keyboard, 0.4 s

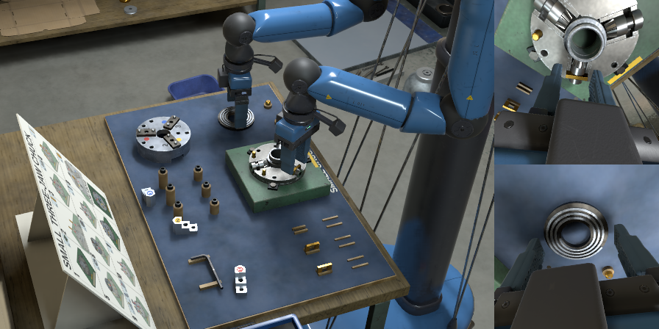R 19 1206 1564, 0 100 0, -18 0 98, 94. L 143 1160 1327, 0 100 0, 63 0 77, 38. Base. Camera 1250, 2 66 75, 100 -4 0

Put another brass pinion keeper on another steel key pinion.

L> d11 f1 s70 e12
